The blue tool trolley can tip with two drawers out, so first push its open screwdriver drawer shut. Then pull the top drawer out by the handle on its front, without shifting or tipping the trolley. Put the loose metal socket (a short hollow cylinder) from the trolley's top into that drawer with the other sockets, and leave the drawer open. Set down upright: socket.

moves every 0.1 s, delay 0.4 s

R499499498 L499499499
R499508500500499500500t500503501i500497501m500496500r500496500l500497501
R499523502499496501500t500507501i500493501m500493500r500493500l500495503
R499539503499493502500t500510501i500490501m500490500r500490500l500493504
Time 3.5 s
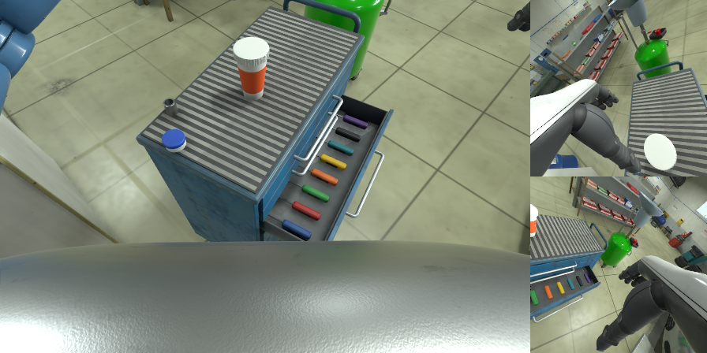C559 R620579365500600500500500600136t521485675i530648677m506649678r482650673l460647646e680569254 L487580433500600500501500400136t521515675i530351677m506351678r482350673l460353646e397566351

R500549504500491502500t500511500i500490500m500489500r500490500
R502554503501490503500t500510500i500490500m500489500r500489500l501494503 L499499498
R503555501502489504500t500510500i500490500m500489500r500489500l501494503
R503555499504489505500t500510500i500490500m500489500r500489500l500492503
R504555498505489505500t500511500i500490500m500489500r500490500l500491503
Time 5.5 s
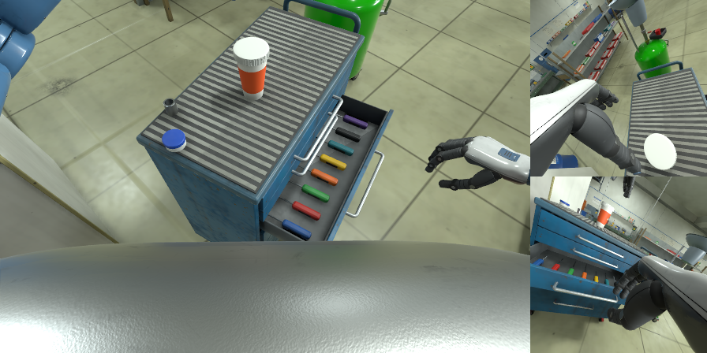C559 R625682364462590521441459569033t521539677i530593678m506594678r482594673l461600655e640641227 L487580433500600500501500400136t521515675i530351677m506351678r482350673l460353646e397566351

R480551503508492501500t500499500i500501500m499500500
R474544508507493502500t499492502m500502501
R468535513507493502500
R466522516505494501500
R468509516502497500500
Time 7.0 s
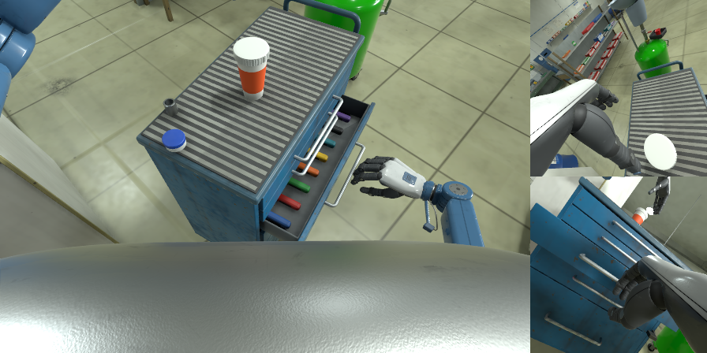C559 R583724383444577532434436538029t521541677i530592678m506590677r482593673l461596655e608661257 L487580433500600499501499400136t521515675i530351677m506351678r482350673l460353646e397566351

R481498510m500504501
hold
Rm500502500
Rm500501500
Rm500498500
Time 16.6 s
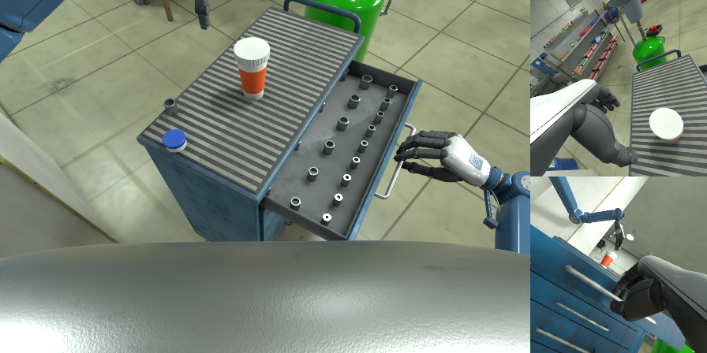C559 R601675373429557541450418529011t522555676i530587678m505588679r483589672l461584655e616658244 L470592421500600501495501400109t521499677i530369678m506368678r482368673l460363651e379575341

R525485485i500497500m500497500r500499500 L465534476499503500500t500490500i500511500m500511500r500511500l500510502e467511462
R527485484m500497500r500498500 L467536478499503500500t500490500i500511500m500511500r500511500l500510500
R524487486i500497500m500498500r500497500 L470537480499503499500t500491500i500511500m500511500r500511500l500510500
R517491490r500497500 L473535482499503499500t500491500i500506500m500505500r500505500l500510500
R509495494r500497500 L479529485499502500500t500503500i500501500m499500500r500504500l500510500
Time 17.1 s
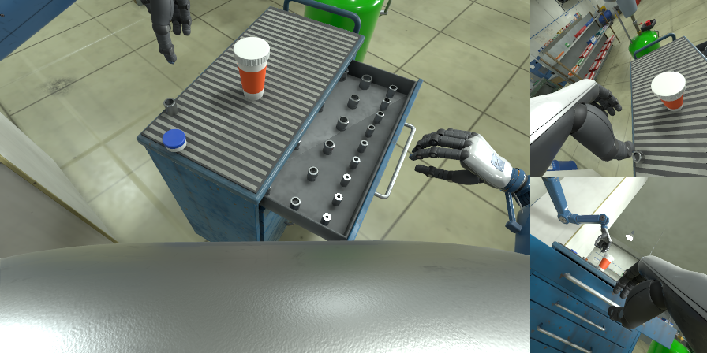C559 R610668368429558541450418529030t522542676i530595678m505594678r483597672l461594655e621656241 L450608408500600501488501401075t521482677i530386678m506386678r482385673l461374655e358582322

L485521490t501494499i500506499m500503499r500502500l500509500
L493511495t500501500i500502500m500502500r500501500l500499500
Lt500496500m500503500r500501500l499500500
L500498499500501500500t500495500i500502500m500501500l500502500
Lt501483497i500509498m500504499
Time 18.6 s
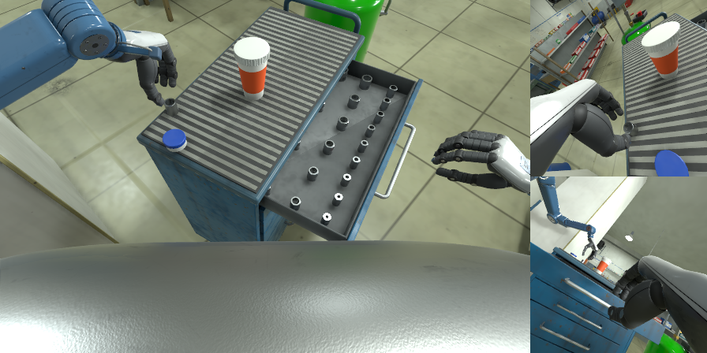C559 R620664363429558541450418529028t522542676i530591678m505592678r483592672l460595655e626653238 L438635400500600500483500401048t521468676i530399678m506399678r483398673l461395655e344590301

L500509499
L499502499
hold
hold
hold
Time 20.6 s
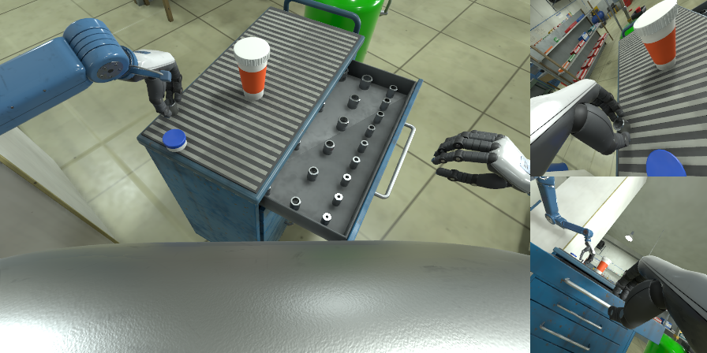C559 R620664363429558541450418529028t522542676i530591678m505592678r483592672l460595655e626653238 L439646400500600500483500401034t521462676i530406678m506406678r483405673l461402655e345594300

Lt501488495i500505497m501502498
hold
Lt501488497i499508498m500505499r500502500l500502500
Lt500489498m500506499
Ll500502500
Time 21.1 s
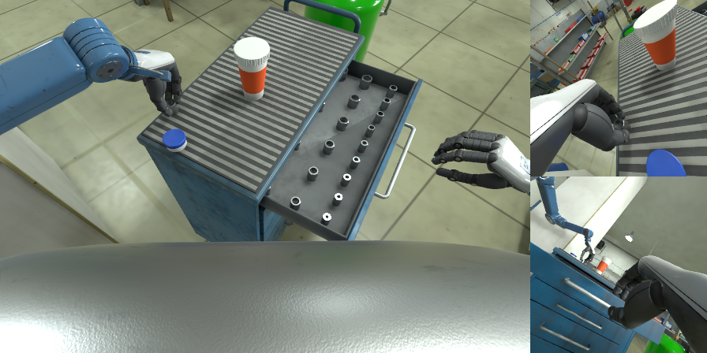C559 R620664363429558541450418529028t522542676i530591678m505592678r483592672l460595655e626653238 L439646400500600500483500401025t521458677i530411678m505411678r483415673l461412655e345594300

hold
L499492499
L499480499
L499472499
L500471499
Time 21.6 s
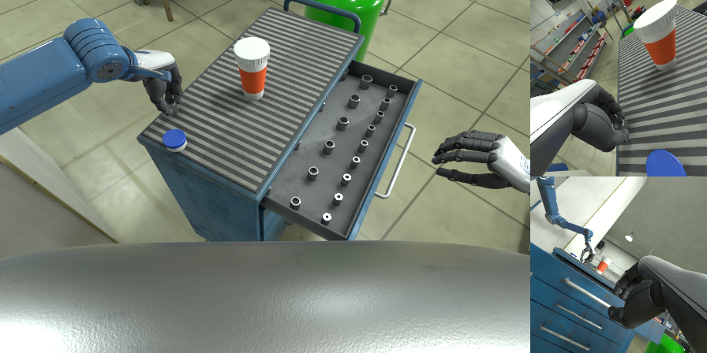C559 R620664363429558541450418529028t522542676i530591678m505592678r483592672l460595655e626653238 L439646400500600500483500401023t522457676i530411678m505412678r483417673l461415655e345594300

L500480499
L500490499
hold
hold
L499499499
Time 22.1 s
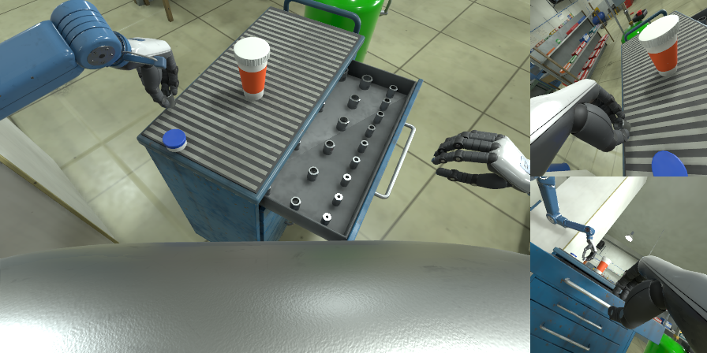C559 R620664363429558541450418529028t522542676i530591678m505592678r483592672l460595655e626653238 L439637400500600500483500401023t522457677i530411678m505412679r483417673l461415655e344591301

L506499497
L520499492
L535499487500501500500
L545499483e522511524
L551498481
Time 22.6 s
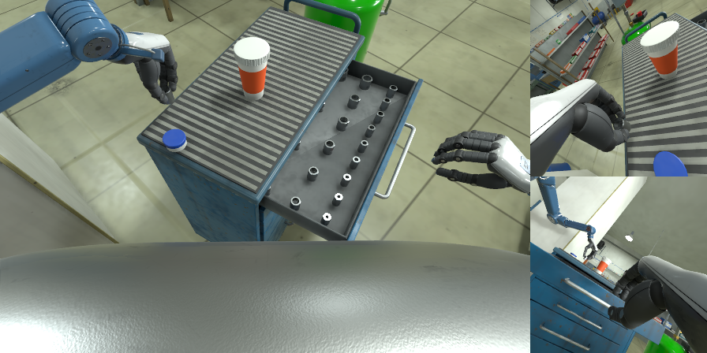C559 R620664363429558541450418529028t522542676i530591678m505592678r483592672l460595655e626653238 L439635400500600500483500401023t522457677i530411678m505412679r483417673l461415655e345590302

L552498481500501500500
L552499481499502500500
L551499481
L552499480500502500500e538512528
L552499480e540510528
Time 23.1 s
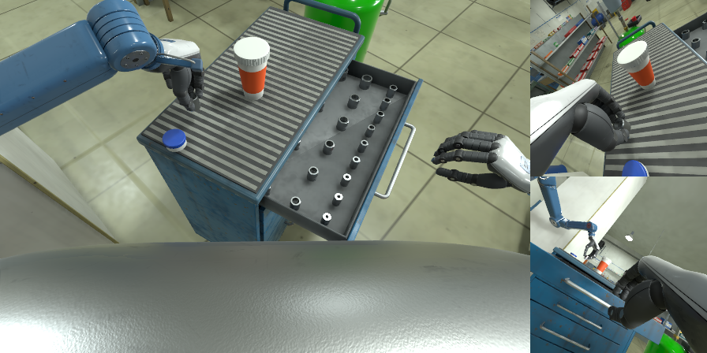C559 R619664363429558541450418529028t522542676i530591678m505592678r483592672l460595655e626653238 L460634393500600500482500402023t522457677i530411678m505412679r483417673l461415655e353595311

L551499481500502500500
L551500482
L551500482499502500500
L552500482e548509522
L552501482500502499500e548508519
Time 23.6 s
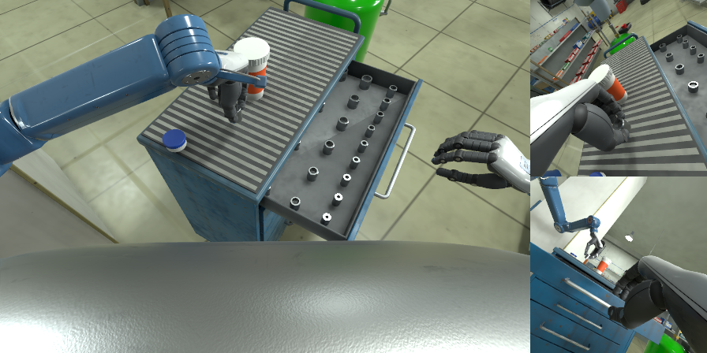C559 R619664363429558541450418529028t522542676i530591678m505592678r483592672l460595655e626653238 L487635383500600500480500402023t522457677i530411678m505412679r483417673l461415655e372603325

L552501482e549507517
L551502482
L551501483500501500500
L551504482500502500500
L550506483e549505506
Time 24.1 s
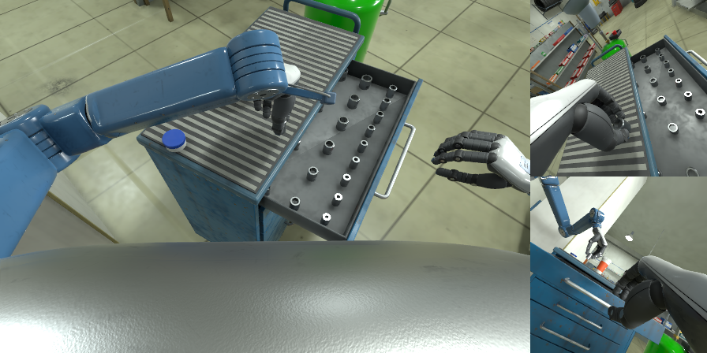C559 R619664363429558541450418529028t522542676i530591678m505592678r483592672l460595655e625653238 L515636374500600499477499403023t522457677i530411678m505412679r483417673l461415655e396608337

L543517485501502499500e539508501
L531532489e524514494
L516545493e509520488
L505548497e497520486
L499545498e493519486
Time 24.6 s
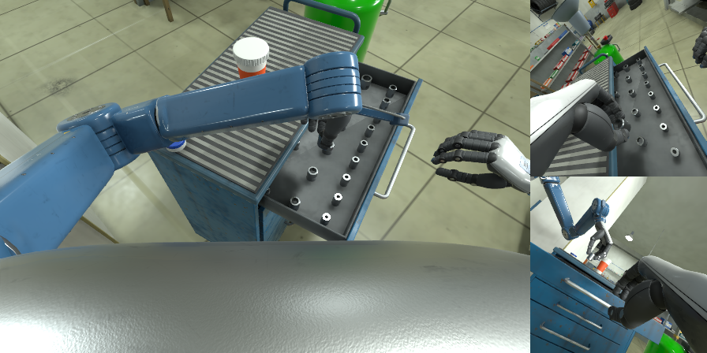C559 R619664363429558541450418529028t522542676i530591678m505592678r483592672l460595655e625653238 L542639365500600499475499403023t522457677i530411678m505412679r483417673l461415655e423612342

L498538499e493516488
L498531499e494513490
L497526500e495510492
L497519499
L498508499
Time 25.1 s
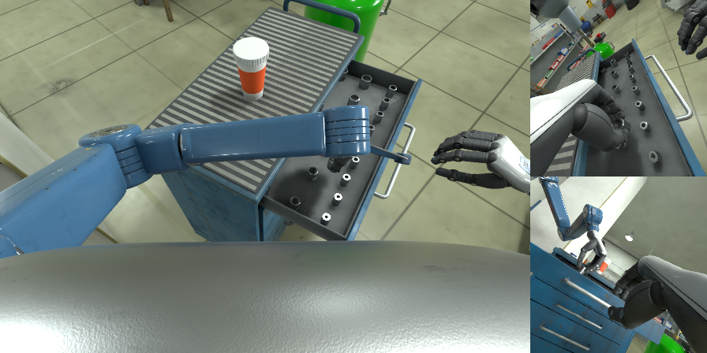C559 R619664363429558541450418529028t522542676i530591678m505592678r483592672l460595655e625653238 L549661363500600499474499403023t522457677i530411678m505412679r483417673l461415655e429620338

hold
hold
hold
L499500499
L499501499
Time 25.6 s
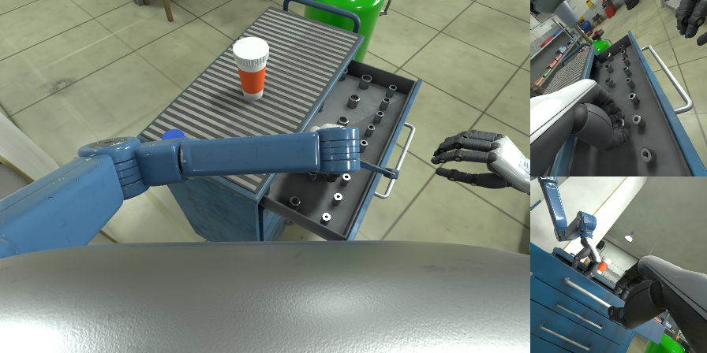C559 R619664363429558541450418529028t522542676i530591678m505592678r483592672l460595655e625653238 L548672363500600500474500403023t522457677i530411678m505412679r483417673l461415655e427625334

L498503499
L498503499
L499504499
L499503499
L499498499
hold
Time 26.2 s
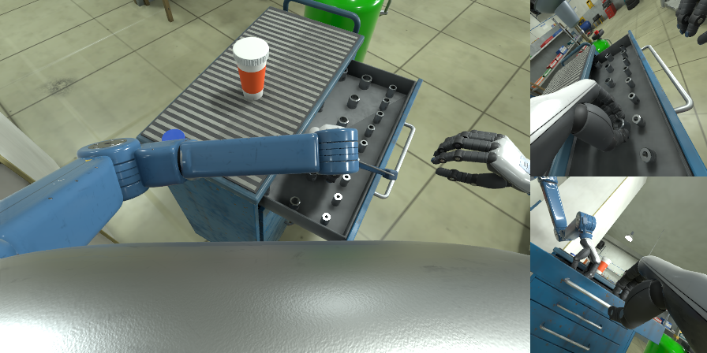C559 R619664363429558541450418529028t522542676i530591678m505592678r483592672l460595655e625653238 L548673363500600500474500403023t522457677i530411678m505412679r483417673l461415655e426625334

hold
hold
hold
hold
L499500499t499489497i500506499
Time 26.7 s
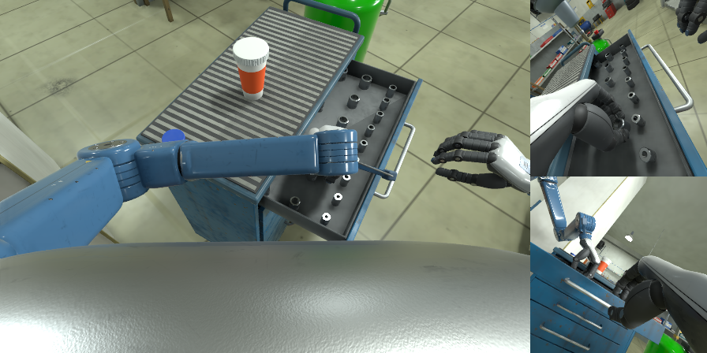C559 R619664363429558541450418529028t522542676i530591678m505592678r483592672l460595655e625653238 L548673363500600500474500403023t522457677i530412678m505412679r483417673l461415655e426626333

Lt500495499i500503499m500502499
Lt500501500i500500499m500499500
L499499499i500499500r500499500l500499500
L499497499t500501500m500499500
L499494499i500499500m500499500r500498500l500498500
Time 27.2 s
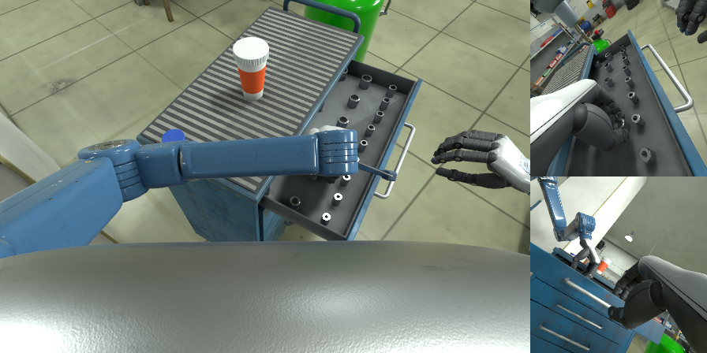C559 R619664363429558541450418529028t522542676i530591678m505592678r483592672l460595655e625653238 L548673363500600500474500403023t522457677i530411678m505412679r483417673l461415655e426626333

L499486499t500502500i500498500m500498500r500497500l500497500
L500477499t500505500i500494500m500494500r500493500l500493500
L500471499t500508500i500491500m500491500r500488500l501489500
L500467499r500488500l501488500e507487511
L500460500t500503500i500497500r500491500l500490500e509483513
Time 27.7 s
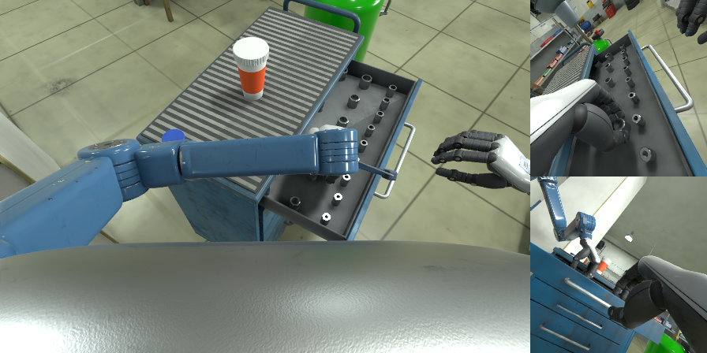C559 R619664363429558541450418529028t522542676i530591678m505592678r483592672l460595655e625653238 L548672363500600500474500403027t522459677i530409678m505410679r483416673l461414655e426626333

L500453499500500501500m500499499e511481514
L499451499r500498500e512480514
L499454499e511481514
L499463499e509482512
L500473499e506480512
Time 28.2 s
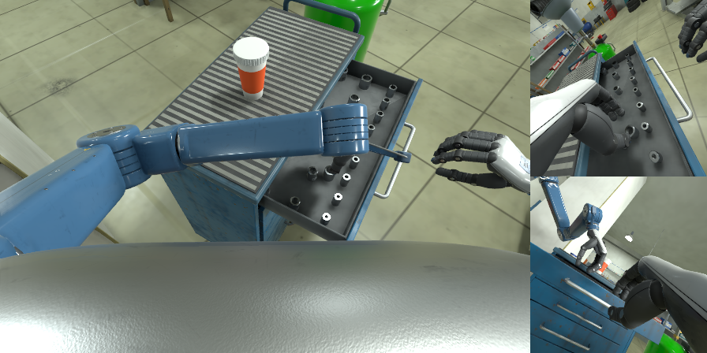C559 R619664363429558541450418529028t522542676i530591678m505592678r483592672l460595655e625653238 L548655363501600500474500403044t521466677i530401678m505401679r482401673l461399655e428621337

L499485499e503484509
hold
hold
hold
hold
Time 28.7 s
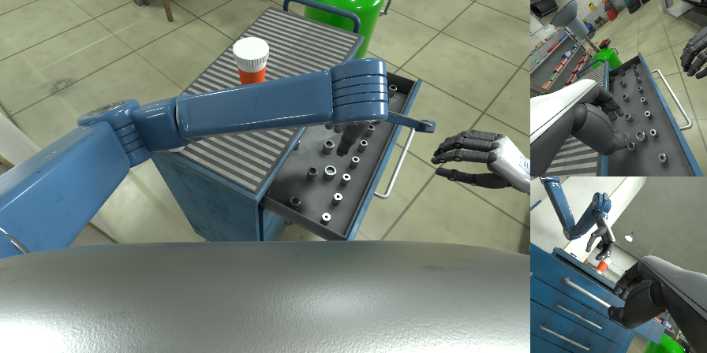C559 R619664363429558541450418529028t522542676i530591678m505592678r483592672l460595655e625653238 L549636363500600500474500403044t521466677i530401678m505401678r482400673l461397655e432611344

hold
hold
hold
hold
hold
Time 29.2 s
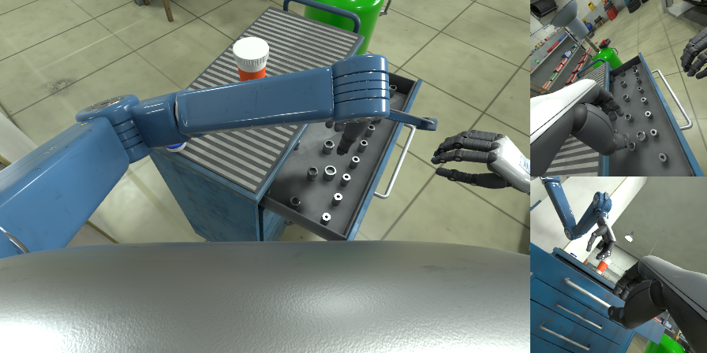C559 R619664363429558541450418529028t522542676i530591678m505592678r483592672l460595655e625653238 L548636363500600500474500403044t521466677i530401678m505401678r482400673l461397655e432609345

hold
hold
hold
hold
hold
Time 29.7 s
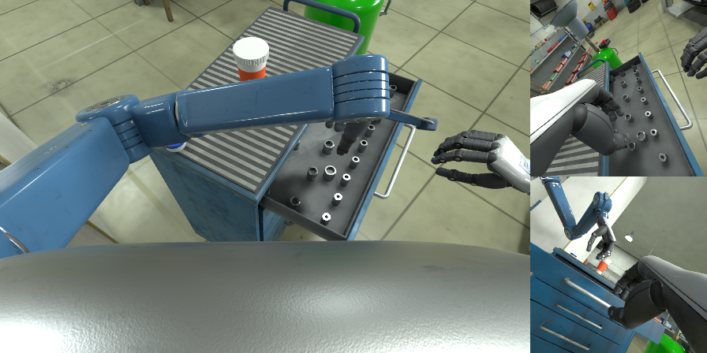C559 R619664363429558541450418529028t522542676i530591678m505592678r483592672l460595655e625653238 L548636363500600500474500403044t521466677i530401678m505401678r482400673l461397655e432609345

done
